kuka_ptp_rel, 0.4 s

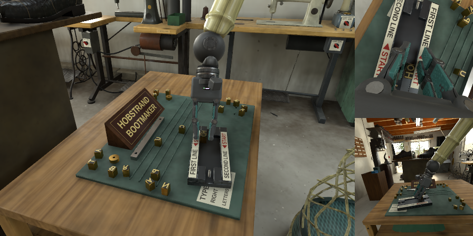R joints 127 0 34 105 8 -20 95, 655 174 63, -6 50 -87, 99 12 0, 26. Torso joints 499. Base. Camera 585 729 432, 22 -84 -50, -97 -25 0

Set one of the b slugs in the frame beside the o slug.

PTP_REL {A1 3.87, A2 1.12, A3 0.90, A4 0.64, A5 -1.39, A6 -3.49, A7 2.11}
GRIP(29.2)
